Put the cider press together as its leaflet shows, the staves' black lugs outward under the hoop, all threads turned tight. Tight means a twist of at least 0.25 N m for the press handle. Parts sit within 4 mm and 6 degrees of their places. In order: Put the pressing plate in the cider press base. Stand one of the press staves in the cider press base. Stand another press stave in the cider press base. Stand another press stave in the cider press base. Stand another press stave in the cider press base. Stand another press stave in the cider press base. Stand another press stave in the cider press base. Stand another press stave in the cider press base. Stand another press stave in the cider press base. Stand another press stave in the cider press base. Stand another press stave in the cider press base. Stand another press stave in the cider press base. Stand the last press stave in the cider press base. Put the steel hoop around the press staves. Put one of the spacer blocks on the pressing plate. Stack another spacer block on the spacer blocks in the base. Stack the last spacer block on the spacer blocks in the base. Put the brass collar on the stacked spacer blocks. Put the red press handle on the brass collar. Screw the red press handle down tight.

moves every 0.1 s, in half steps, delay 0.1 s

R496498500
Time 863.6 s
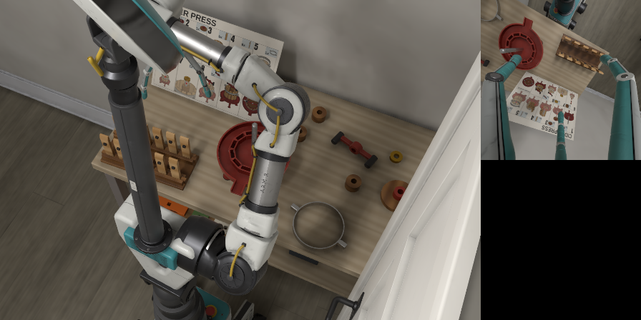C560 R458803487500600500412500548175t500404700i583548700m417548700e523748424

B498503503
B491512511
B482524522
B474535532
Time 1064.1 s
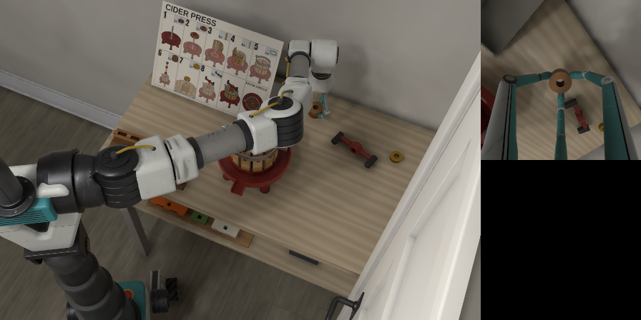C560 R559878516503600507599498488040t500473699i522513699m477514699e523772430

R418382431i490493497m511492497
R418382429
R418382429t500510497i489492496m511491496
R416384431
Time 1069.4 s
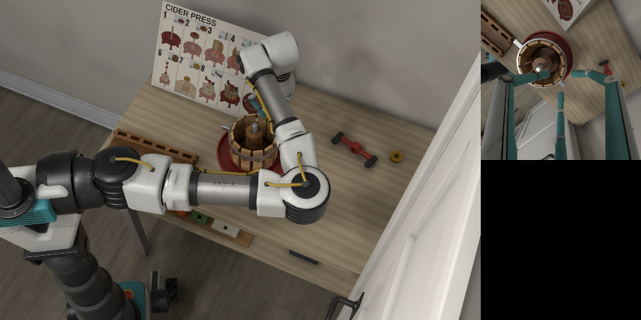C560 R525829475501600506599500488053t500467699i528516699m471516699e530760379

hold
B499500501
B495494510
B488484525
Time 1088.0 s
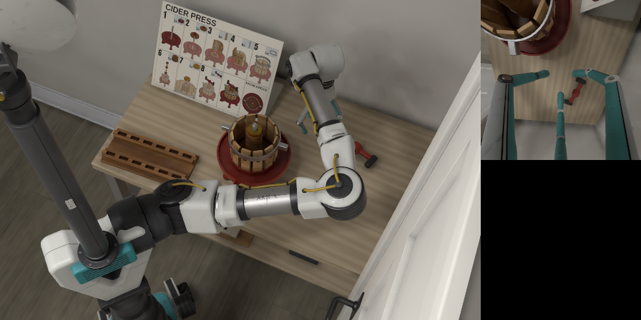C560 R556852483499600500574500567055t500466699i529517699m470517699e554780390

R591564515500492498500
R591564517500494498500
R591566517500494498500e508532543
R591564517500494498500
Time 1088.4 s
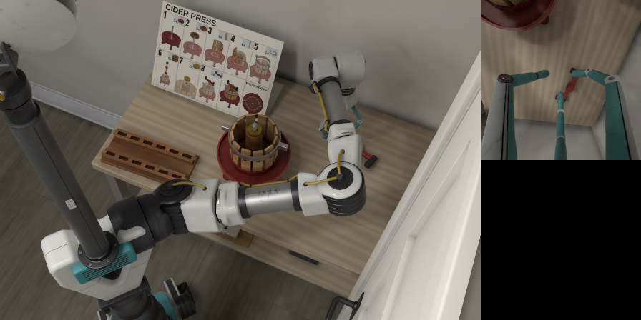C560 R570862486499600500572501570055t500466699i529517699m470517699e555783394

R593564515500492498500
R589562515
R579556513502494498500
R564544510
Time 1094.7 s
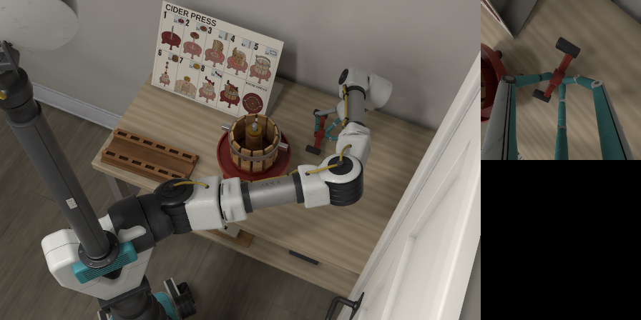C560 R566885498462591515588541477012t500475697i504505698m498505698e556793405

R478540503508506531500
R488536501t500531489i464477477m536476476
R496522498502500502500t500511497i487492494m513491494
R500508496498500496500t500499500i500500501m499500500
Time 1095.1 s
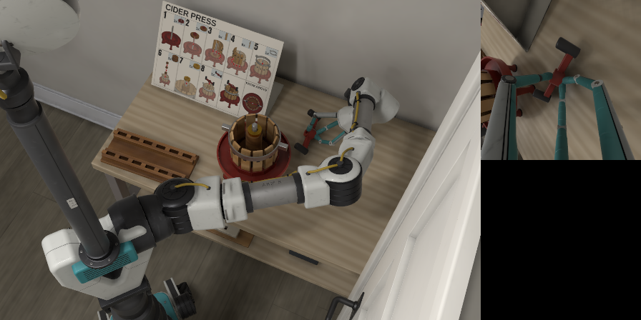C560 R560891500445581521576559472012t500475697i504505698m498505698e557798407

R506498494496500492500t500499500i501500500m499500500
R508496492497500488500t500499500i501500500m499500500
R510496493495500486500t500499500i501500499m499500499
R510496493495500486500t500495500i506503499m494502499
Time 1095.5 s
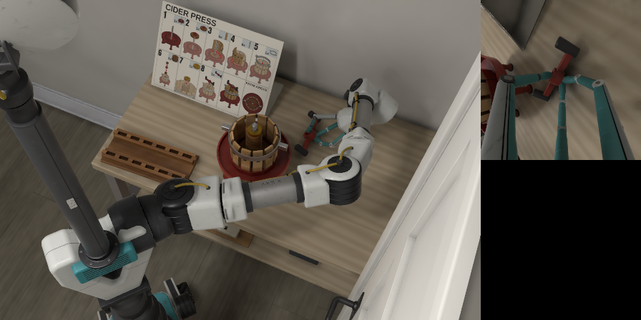C560 R561892499448583520578556471018t500472698i507507699m495507699e557798408

R512496493495500486500t500486501i517508500m481508500
R510496493495500488500t500486501i520510501m477511500
R510494493497500488500t500493501m484507501
R508494492495500486500t500501501
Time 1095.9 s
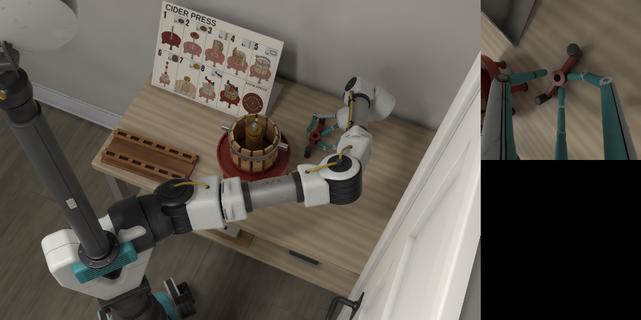C560 R563892498454587518582549470042t500461699i518512699m482512699e557796407

R500484496491500477500t500504501e498488504
R488474501486500467500t500504500i501500500e496476504
R474464506483500455500t500504500e493464510
R461462512479500447500t500504500e491462522
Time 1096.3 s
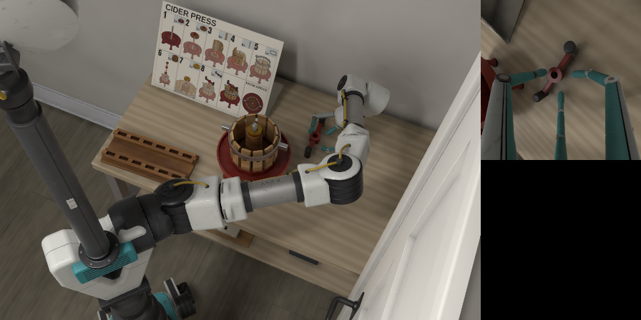C560 R565891497466593513587537468057t500461700i528517699m471517700e556792406

R457466516481500447500t500504500e490470531
R459474516485500455500t500503500e490480537
R473484510492500471500
hold
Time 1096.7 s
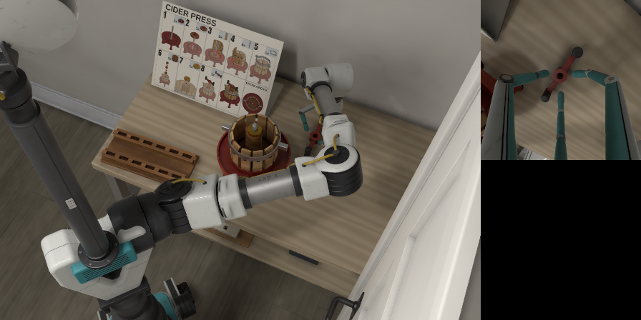C560 R562886499491600503593509465054t500465700i528517699m471517700e555786408

R496496500
hold
hold
hold
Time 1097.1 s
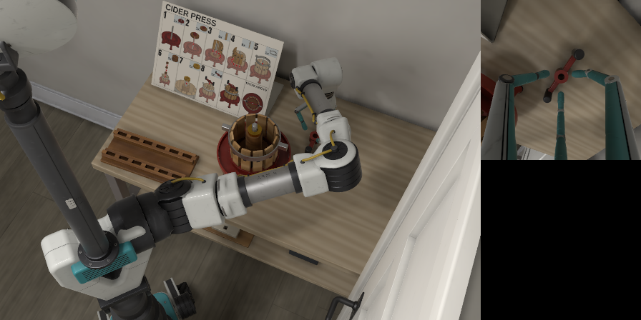C560 R560885500500600500594500465054t500466700i528517699m471517700e554785410

hold
hold
hold
R498498496
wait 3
R500520496498506500500
R502540496498512500500
R500552496
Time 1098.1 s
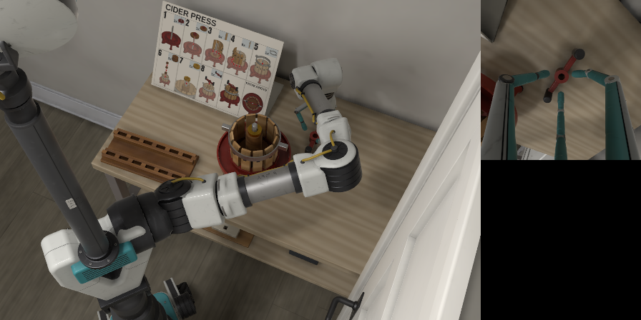C560 R560886499500600500593500465054t500466700i528517699m471517700e554785410

R500548498500508500500t500503500i498499500m503498500
R500530496t500509500i494496500m507496500
Rt500512500i491494500m510494500
Rt500505499i494496499m507496499
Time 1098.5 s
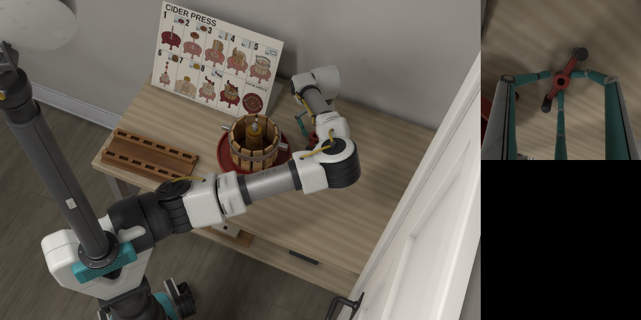C560 R560895499500600499591500460046t500471700i526515699m474515700e554787413

Rt500518494i478487492m523487491
R498496498t500529488i465480484m535479483
R498492498t500529489i465479484m531480485
R496470498t500529489i464477482m532480484
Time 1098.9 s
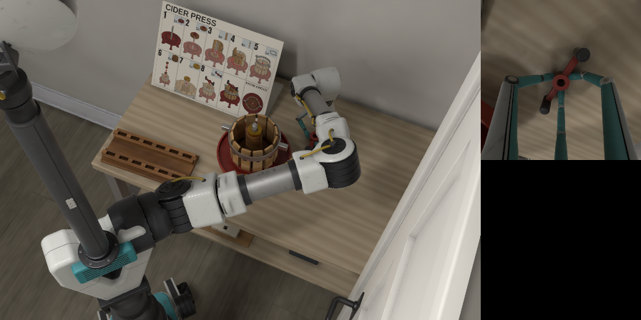C560 R560895499500600499591500459028t500479698i519512698m484510697e554787413

R494442496500496500500i464476482m533479484
R486406491502482500500m534480484
R477378487500466500500t500530488i462474480m536479482e502484466
R467360482500454500500t500535486i458471476m541476478e502484464
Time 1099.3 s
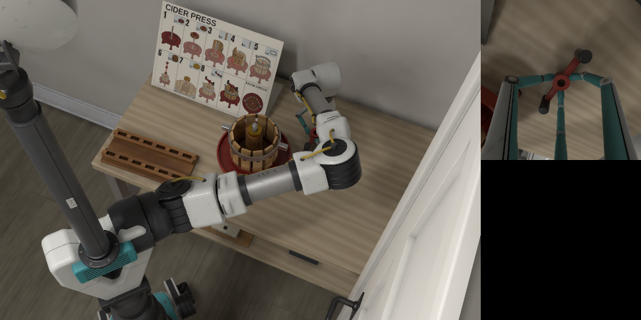C560 R560890499500600499592500461027t500479697i518512698m484509698e554785411

R463352480500448500500t500538484i453468472m545474474e500484468
R461350478500446500500e500486472
R457350477500444500500i454468472e499490480
R451354475500444500500e499494486
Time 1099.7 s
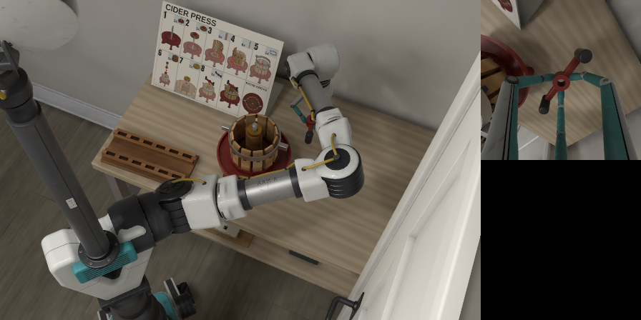C560 R554865496500600500599500490027t500480697i518512698m484509697e554781403

R440362468498444500500
R422376459498444500500
R403394450498444502500
R387418441498444502500i454467472m544475475e495478480
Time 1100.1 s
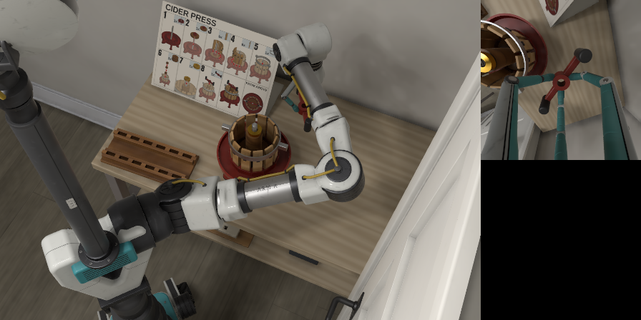C560 R545842492501600500597499523027t500480697i518512698m485509697e554779399

R375440439498444502500e493474480
R371462436498446502500
R375478439500448502500
R397494448500458502500
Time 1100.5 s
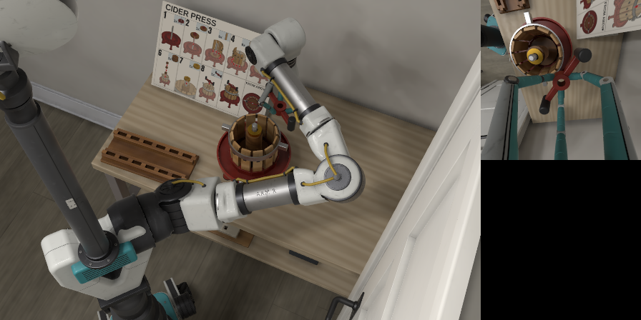C560 R526830482501600500585499553027t500480697i518511698m485509697e553775395

R422504461500466502500
R453506477498480502500
R475502489
Rt500537485i455467472m543475476
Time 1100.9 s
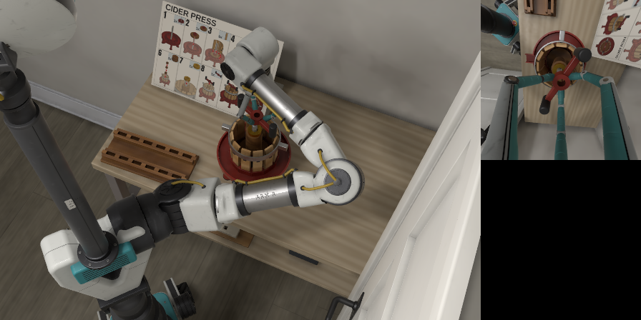C560 R511831474501600500572499570027t500480697i518511698m485509697e553776395

hold
R498496498
hold
Rm541475477
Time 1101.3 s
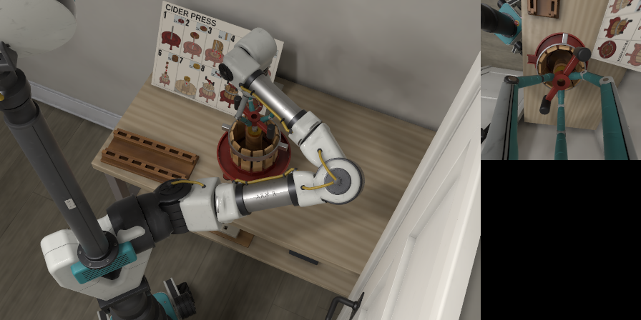C560 R510831474500600500571500571027t500479697i519511698m485509697e553776395

hold
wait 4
R496494500
Rm540476478
hold
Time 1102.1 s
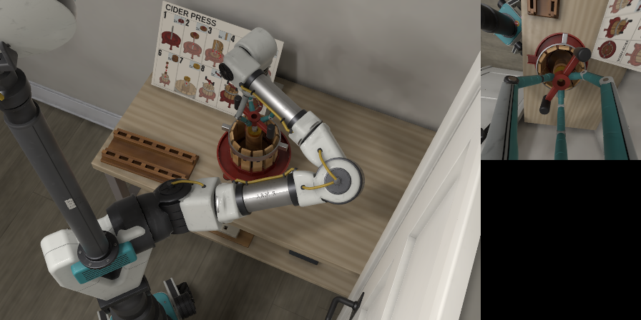C560 R510831474500600500571500571027t500479697i519511698m485509697e553776395

R498496498
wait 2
R500506496504500498500
R502516494506500494500
R502522494
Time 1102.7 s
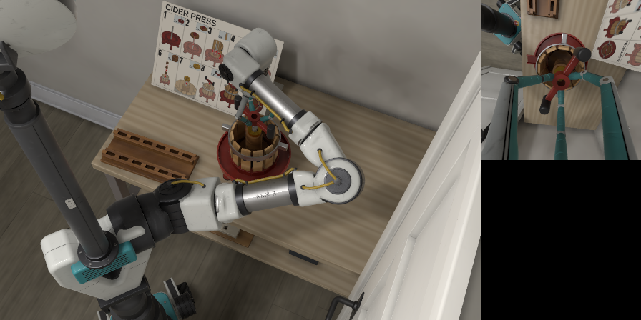C560 R510832474501600500571499571027t500479697i519511698m485509697e553776395

R500520494
R498518498i455467471m539476479
R498516498e504512496
Re502508500
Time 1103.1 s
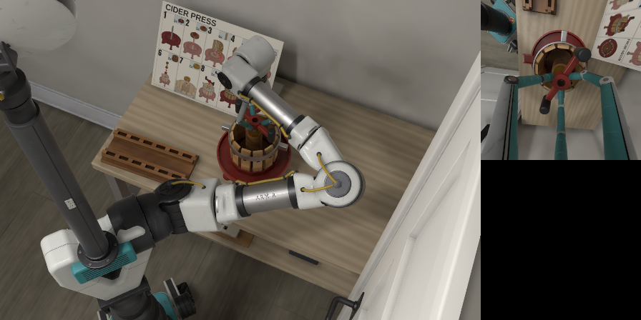C560 R511836474503600502571497571027t500479697i519510698m485509697e553776393

Rt501536485
Rt501537485
hold
Rt501539484i453466470
Rt501538484i454466470
Rt501537485
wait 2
R500504498t500519494i478483490m520487492
Rt500501500i500500501m500500501
Rt500499500i501500500m499500500
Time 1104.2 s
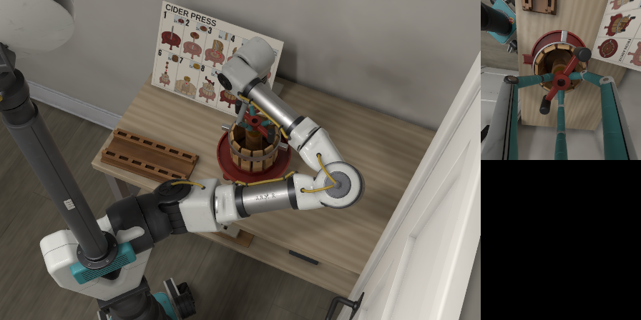C560 R511836474502600502571497571027t500479697i519510698m485509697e553777393

Rt500499500i501500500m499501500
Rt500499500i500500499m498501500
Rt500499500i501501500m498501500
Rt500490501i507505501m489506501
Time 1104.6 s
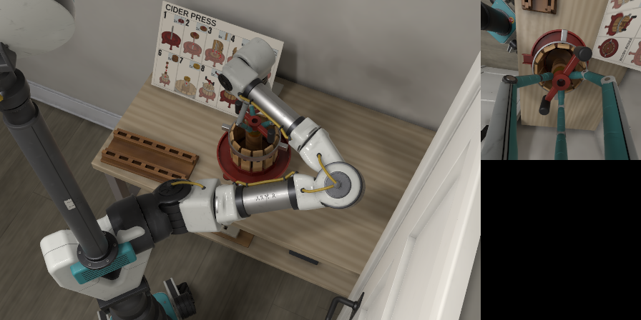C560 R511837474503600502571497571033t500476698i522512698m484511698e553777393

Rt500481501i514509501m484509501
Rt500480501i516510501m481510501
Rt500483501i515509501m482509501
Rt500485500i514508500m483509500
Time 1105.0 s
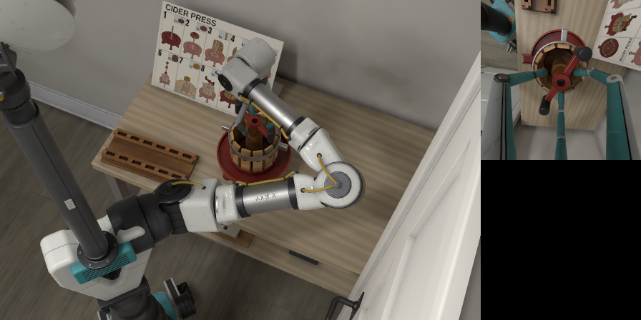C560 R511837474503600502571497571068t500457699i535520699m467520699e553777393

Rt500484500i514508500m485509500
Rt500483500i515508500m485509500
Rt500483500i515509500m485509500
R498496500t500499500i501501500m499501500
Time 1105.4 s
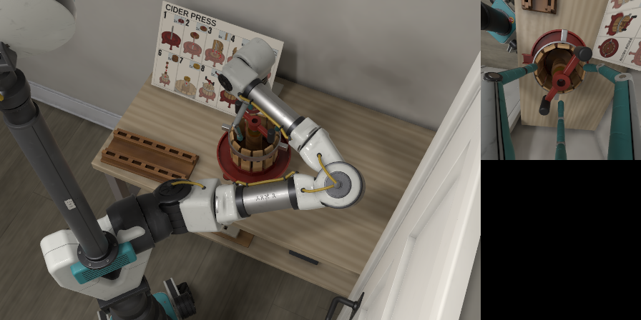C560 R511837474503600502571497571113t500435700i554531700m446531700e553777393

R500496506498500504500t500499500i501501500m499500500
R501496514496500506500t500495500i505503500m495502500
R503496522t500487500i512507500m488507500
R504496530t500491500
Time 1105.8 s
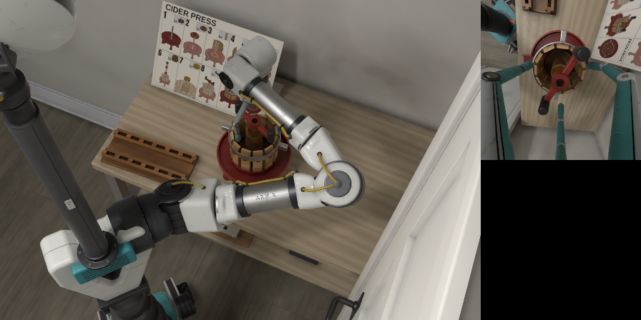C560 R511837475501600501571498571129t500427700i561535700m439535700e553777394

R506494534
R508494539
R508494541
R506494538
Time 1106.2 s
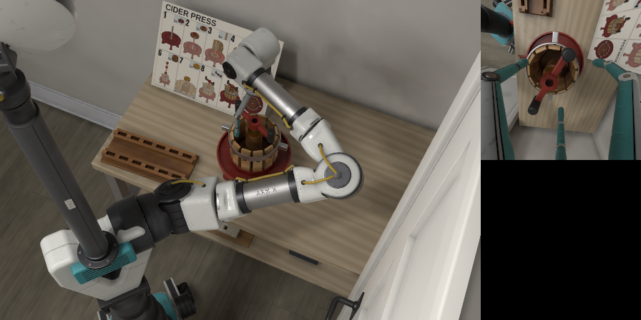C560 R512836481500600500571500571149t500419700i570541700m430541700e553778400

R506494534
R504496526
R503496520
R501496512
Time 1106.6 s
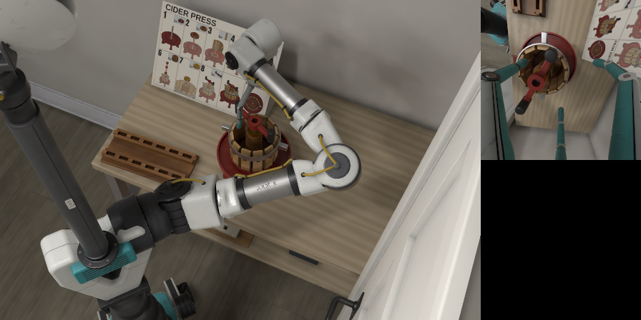C560 R514836487500600500571500571149t500419700i570541700m430541700e553779405

R500496506
hold
hold
hold
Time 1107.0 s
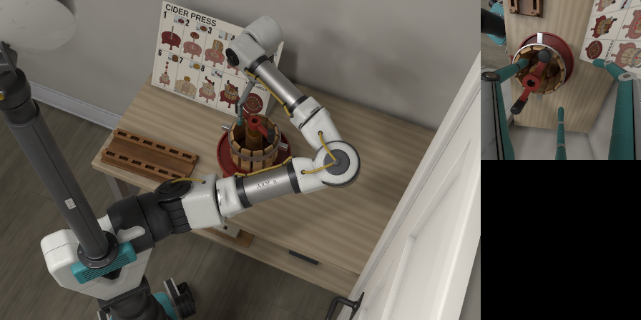C560 R514836489500600500571500571149t500419700i570541700m430541700e553779407

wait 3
R499498510
R501500524
R512502541
R527500550e500522540
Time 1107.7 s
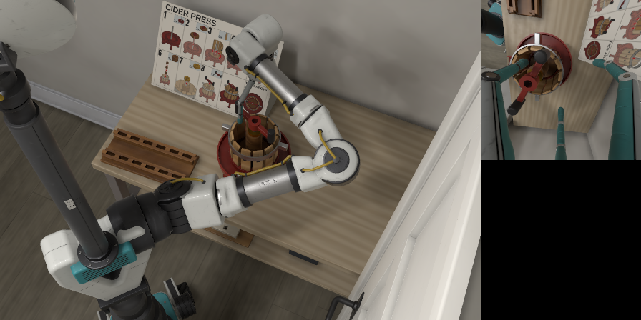C560 R514836491500600500571500571149t500419700i570541700m430541700e553780409

R553500545
R576498532
R590498499t500503501
R590498463t500504501
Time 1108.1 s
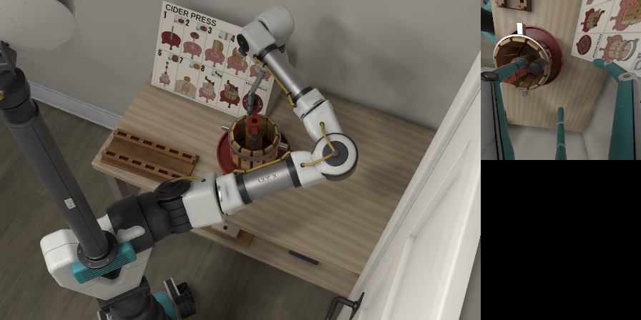C560 R524837499500600500571500571151t500416699i570541700m430541700e553782414

R566498426
R536498404t500503500
R490498399
R451498409e496492428
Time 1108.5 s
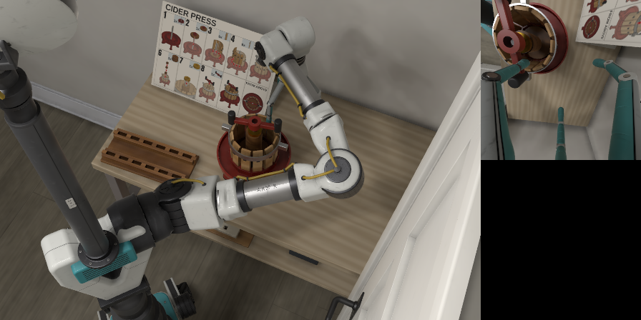C560 R534837490500600500571500570148t500421700i570541700m430541700e553778400

R417500441t500497500e500500470
R399500476t500496499
R403500522t500496499
R418500559t500497499
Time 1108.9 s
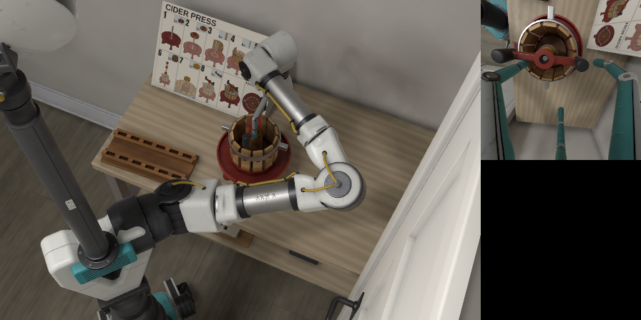C560 R522837479501600501571499571148t500421700i570541700m430541700e553776392

R455500588
R492502600t500498500
R537502588
R570500566t500501500e500524538
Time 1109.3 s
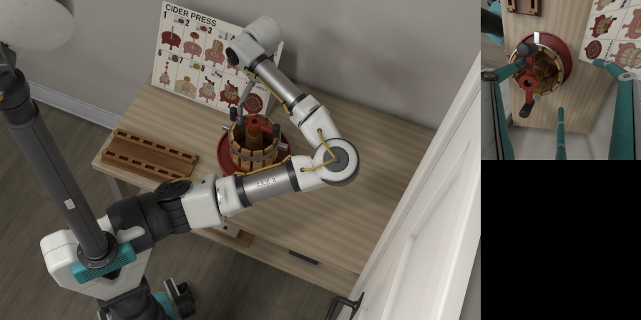C560 R515838493500600500571500571151t500416699i570541700m430541700e553779408

R593498525e502506494
R597498486t500504501
R581498445t500504501
R555498413
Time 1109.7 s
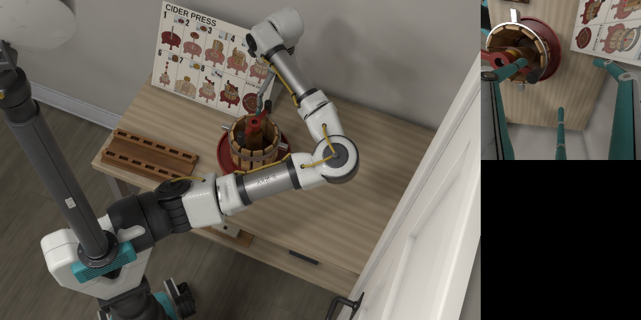C560 R530838498500600500571500571150t500417699i570541700m430541700e553781411

R512498399
R472498400
R432500424
R408500455e499500490
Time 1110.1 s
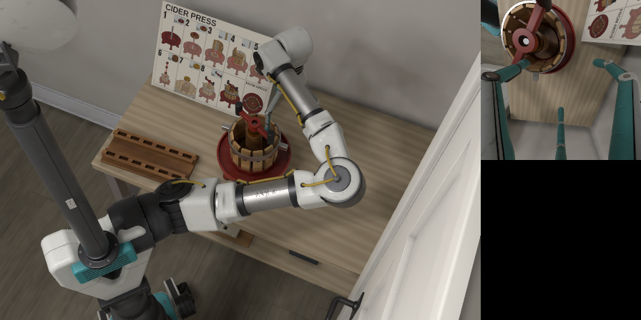C560 R532838482500600501571499571147t500422700i570541700m430541700e553776394

R400500500t500497500
R407500541
R435500576t500497500
R470500596t500498499
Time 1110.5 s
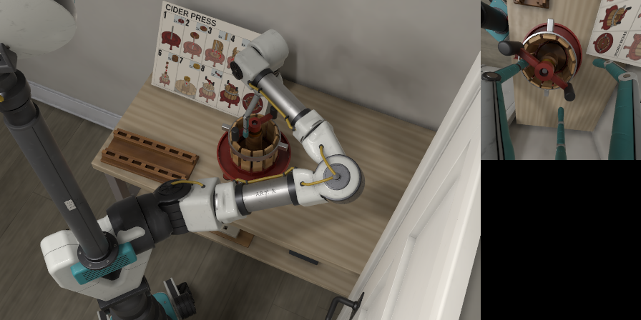C560 R516838482501600501571499571149t500419700i570541700m430541700e553776396

R515500595
R553500581
R584500545
R598500508t500503501e503498478
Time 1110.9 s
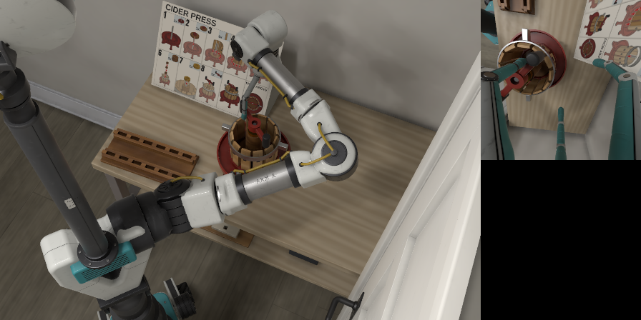C560 R519839498500600500571500571151t500416699i570541700m430541700e552779412

R590498463e506486438
R572498428t500504501
R534498404
R494498395
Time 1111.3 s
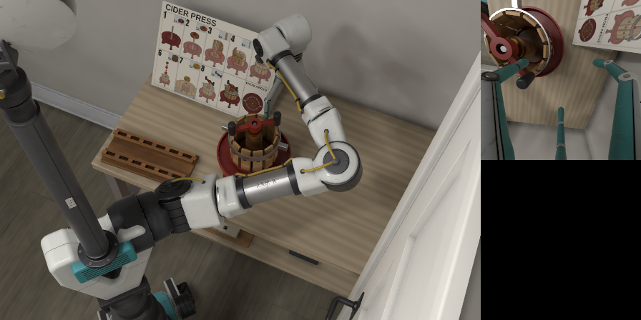C560 R534840493500600500571500570148t500419700i570541700m430541700e553778404

R449498411
R417500437t500498500
R401500478t500497499
R401500518t500496499e505512560
